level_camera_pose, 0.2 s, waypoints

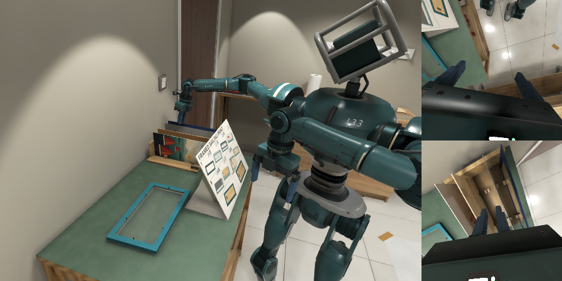R -133 537 1282, -17 98 6, 49 4 87, 19. L 200 434 581, 0 100 0, 68 0 -74, 110. Base. Camera 744, 3 45 89, 100 -6 0
R467634571483598506549504587019 L550609395500600500568500426110 B500500500

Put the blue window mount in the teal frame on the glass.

R469635583480598506539503592019
